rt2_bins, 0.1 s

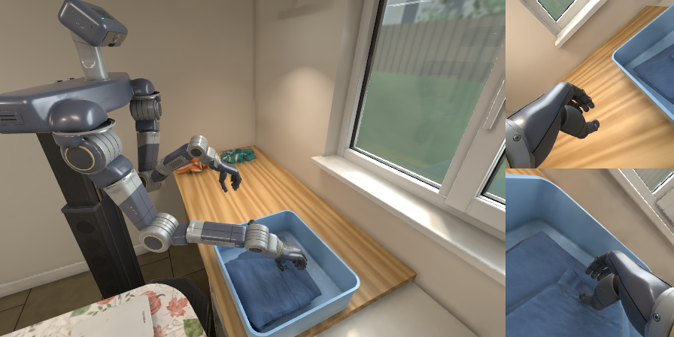R 615 -220 850, 10 3 -99, 94 34 11, 37, tips 14 21 124, 21 73 126, 4 72 125, -13 73 122, -27 75 109. L 413 66 1002, 0 0 -100, -94 -34 0, 25, tips 15 -27 125, 21 -67 125, 4 -67 125, -13 -67 122, -28 -70 109. Base. Camera 438 -789 1542, 7 88 -46, 100 -8 0

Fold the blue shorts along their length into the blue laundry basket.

0 128 128 127 128 128 128 158 128 128 128 128 128 128 128 128 128 128 128 128 128 128 128 128 128 128 128 128 128 188 128 128 128 128 128 128 128 128 128 128 128 128 128 128 128 128 128 128
